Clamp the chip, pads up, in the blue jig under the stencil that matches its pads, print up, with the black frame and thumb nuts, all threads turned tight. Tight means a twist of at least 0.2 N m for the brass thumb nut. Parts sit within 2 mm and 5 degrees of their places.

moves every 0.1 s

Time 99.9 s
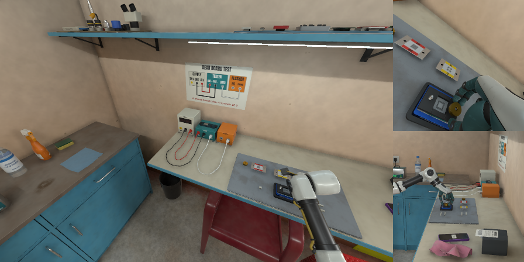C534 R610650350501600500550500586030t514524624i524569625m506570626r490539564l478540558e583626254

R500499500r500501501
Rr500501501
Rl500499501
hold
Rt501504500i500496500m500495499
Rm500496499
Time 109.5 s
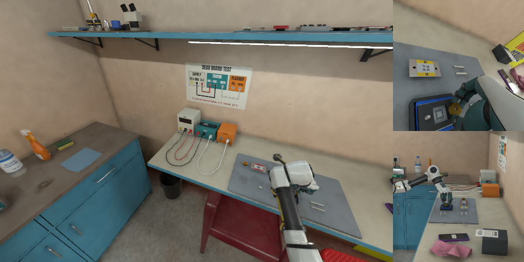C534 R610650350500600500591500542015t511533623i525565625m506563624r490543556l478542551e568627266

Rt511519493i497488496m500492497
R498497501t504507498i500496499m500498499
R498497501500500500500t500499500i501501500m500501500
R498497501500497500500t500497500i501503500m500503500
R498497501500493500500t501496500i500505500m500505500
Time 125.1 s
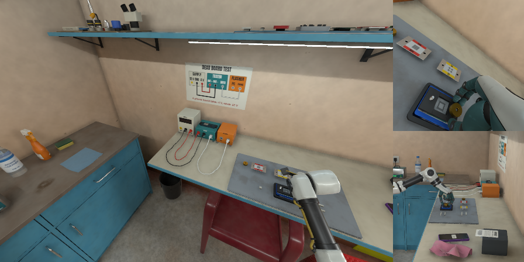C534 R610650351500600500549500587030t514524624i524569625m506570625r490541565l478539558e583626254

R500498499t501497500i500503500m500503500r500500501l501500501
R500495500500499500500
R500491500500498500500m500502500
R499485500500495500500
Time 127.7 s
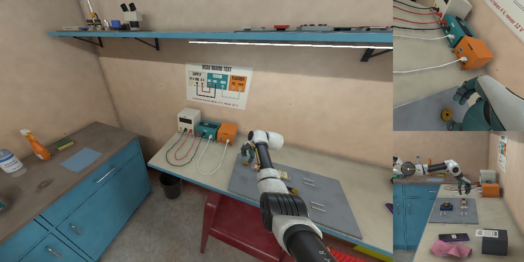C535 R569647400499600500476500597036t515521624i524572625m506572625r490541566l479539559e555599301

R499513498
R499517497
R499516498
R499513498
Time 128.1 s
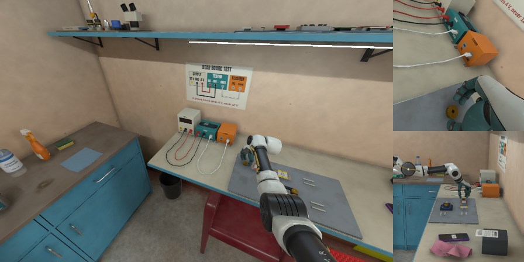C535 R570653399500600500476500597036t515521624i524572625m506572625r490541566l479539559e555599301

R499508499
R499503499
R498500498
hold
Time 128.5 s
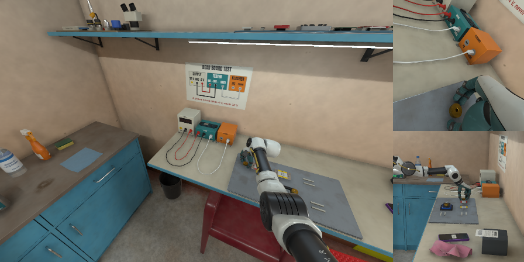C535 R569657399499600500476500597036t515521624i524572625m506572625r490541566l479539559e555599301

hold
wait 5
Rt500510500i500490500m500490500
Rt500503500i500499500m500498500
Rt500503500i500497500m500497500
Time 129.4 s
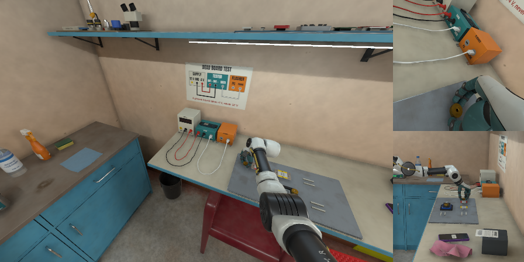C535 R569657399499600500476500597025t515527624i524567625m506566625r490541566l479539559e555599301

Rt500503500i500496500m500496500
Rt500503500i500496500m500495500
Ri500496500m500495500
Rt499500500i499500500m500499499
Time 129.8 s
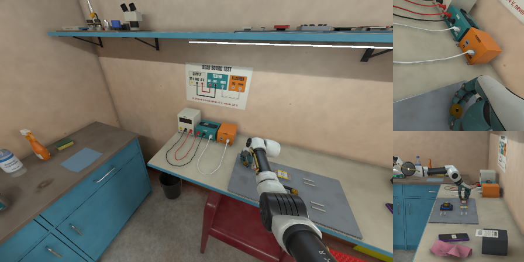C535 R569657399499600500476500597021t515528624i524564625m506564626r490541566l479539559e555599301

Rt500505499i500498500m500497499r500500499
Rt501509498i499496499m500496498r500500497l500500497
Rt501510498
Rt501510498i499495499m500494498r500500497
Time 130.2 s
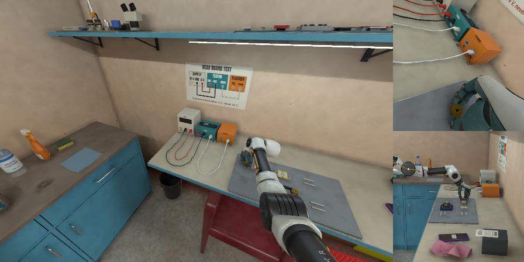C535 R569657399499600500476500597019t515529624i523563625m507564625r490541564l479540557e555599301

Rt500509498r500500497l501501498
Rl501501498
Rr500500497l501501498
Rl500500498
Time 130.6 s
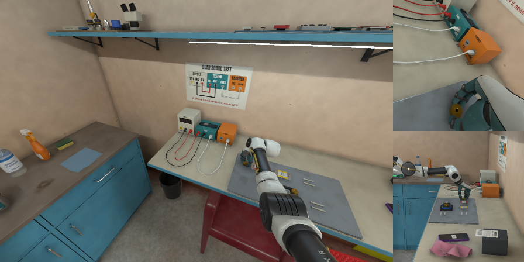C535 R569657399499600500476500597019t515529624i523563625m507564625r490541561l479541554e555599301

R499491498r500501497l500500498
R499481498
R502472493500495499500t501509498r500501497l500501498
R508466485500487499500
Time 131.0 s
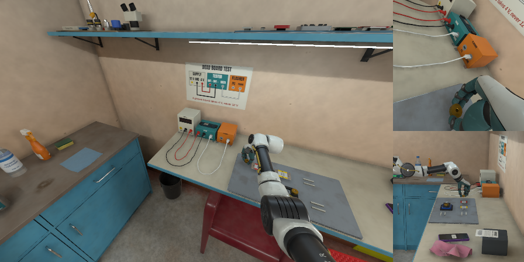C535 R570651398500600500473500596019t515529624i523563625m507564625r490541558l479541552e555601299

R515471475500480500500
R521482468500474501500t501511497i500495498m499494498r499501499
R522493466500470501500t501513496
R522496466500468500500m499493498r500501499
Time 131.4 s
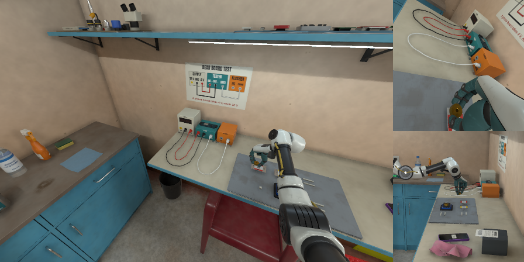C535 R578643387500600501441500581018t515529624i524562625m506563625r490542556l478541551e566604295

R521498466499467500500t501513496i499494498
R520498466499467500500m500493497
R520497467500468501500
R521498466500468501500
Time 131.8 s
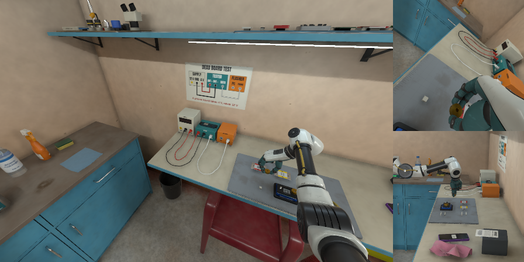C535 R586643373500600501411500545018t516530624i524563625m506563625r490543556l478541551e576600293

R522499465499470500500
R522499465499473500500
R519502469499478501500
R514506476500485500500
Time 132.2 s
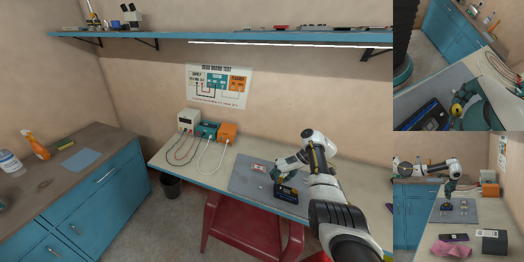C535 R596644359500600500400500505018t516530624i524563625m506563625r490543556l478541551e582596293

R507506485500491500500
Rt501510497i499495499m500494498
Rt500508498i499496499m500495498
R498498498
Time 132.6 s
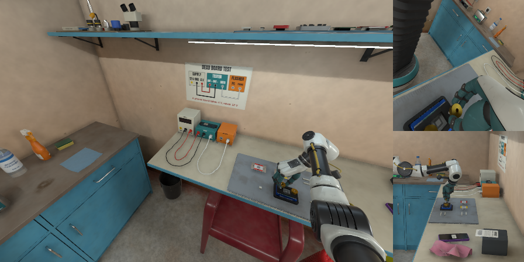C535 R598646356500600500400500499018t515529624i524563625m506563625r490543556l478541551e582596292

hold
hold
R499500498
R498502498
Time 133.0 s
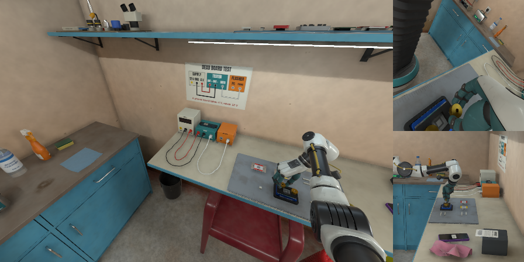C535 R598646356500600500400500500019t515529624i523563625m506563625r490543556l478541551e583596292

R497502499
hold
R499499498
hold
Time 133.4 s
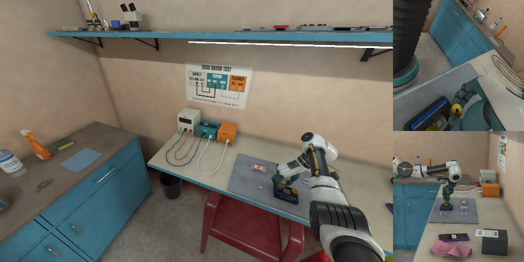C535 R598648356500600500400500500019t515529624i523563625m506563625r490543556l478541551e582596292

R499499498
R499499499
hold
R498498499
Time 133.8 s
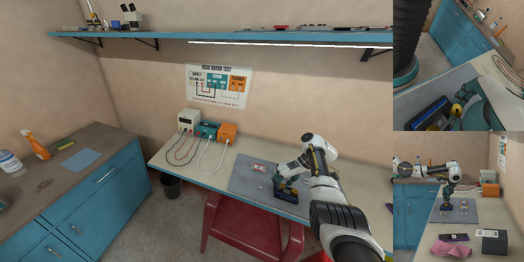C535 R598648356500600500400500500019t515529624i523563625m506563625r490543556l478541551e582596292

R498499499
R498499498
hold
R499499498
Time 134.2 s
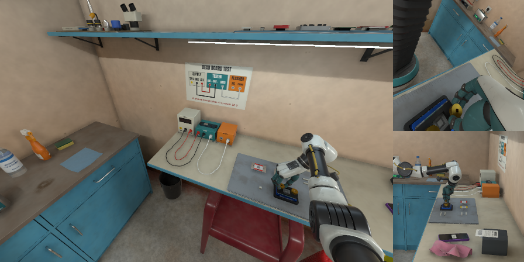C535 R597648356500600500400500500019t515529624i523563625m506563625r490543556l478541551e582596292

hold
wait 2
R499499498
R499500498
R499501498
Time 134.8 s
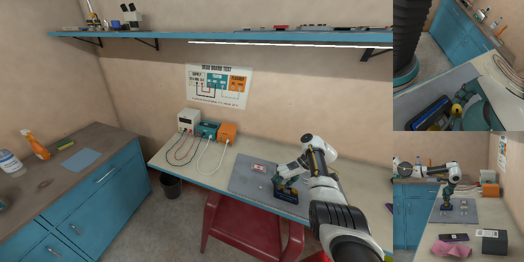C535 R598649356500600500400500500019t515529624i523563625m506563625r490543556l478541551e582596292

R499500498500502500500
R499500498500510500500
R500500499500520499500t501511497
R500500499500530499500t502512497i499495499m500494498
